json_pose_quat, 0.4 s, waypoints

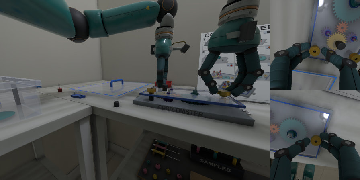R 484 -40 55, 1 -1 -100, 27 -96 1, 22, tips 0 -20 145, 12 19 147, -12 20 146. L 534 128 54, 2 1 -100, -99 -15 -2, 26, tips 0 23 146, 12 -20 147, -12 -19 146. Base. Head 28 12. Camera 169 44 102, 86 46 -21, 47 -88 0
{"right": {"position": [0.484, -0.040, 0.055], "rotation": [0.005, 0.991, 0.134, 0.004], "gripper": 0.022, "thumb": [0.000, -0.020, 0.145], "index": [0.012, 0.019, 0.147], "middle": [-0.012, 0.020, 0.146]}, "left": {"position": [0.534, 0.128, 0.054], "rotation": [0.011, -0.759, 0.651, -0.003], "gripper": 0.026, "thumb": [0.000, 0.023, 0.146], "index": [0.012, -0.020, 0.147], "middle": [-0.012, -0.019, 0.146]}, "base": [0.000, 0.000, 0.000], "head": [0.489, 0.208]}

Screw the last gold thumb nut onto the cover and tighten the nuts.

{"right": {"position": [0.483, -0.042, 0.054], "rotation": [0.005, 0.830, 0.558, 0.003], "index": [0.012, 0.020, 0.147], "middle": [-0.012, 0.019, 0.146]}, "left": {"position": [0.535, 0.127, 0.054], "rotation": [0.016, -0.975, 0.220, 0.007], "thumb": [0.000, 0.022, 0.146], "middle": [-0.012, -0.020, 0.146]}}
